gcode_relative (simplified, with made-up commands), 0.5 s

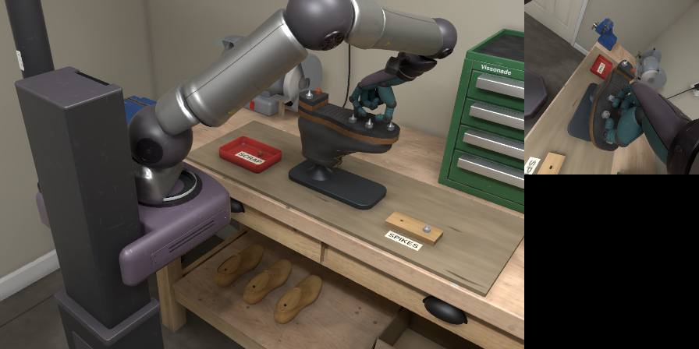R 524 -169 233, 0 0 -100, 9 100 0, 14, tips 17 27 106, 17 68 108, 6 43 74, -10 40 66, -22 40 59. Base. Camera -453 -669 727, 66 55 -51, 65 -76 1

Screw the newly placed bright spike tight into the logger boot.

G91 G1 X-2.0 Y2.1 Z-1.3 A-0.2 B-0.4 C51.4 S14.3
